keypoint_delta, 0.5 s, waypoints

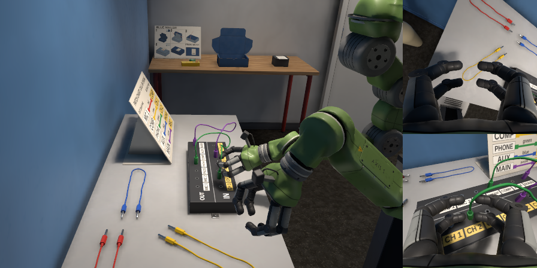R 81 577 981, -86 44 26, 29 -1 96, 16, tips 18 -15 130, 18 16 131, -18 16 131, -18 -16 130. L 114 468 559, -49 87 2, -40 -25 88, 23, tips 18 20 130, 18 -20 130, -18 -20 131, -18 20 131. Base. Camera 678, 1 43 90, 100 -3 0

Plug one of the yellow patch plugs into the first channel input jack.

R514487496502500505499500496t500500500i500499500m500500499r500499500 L501500500i500500500m500500500r500500500
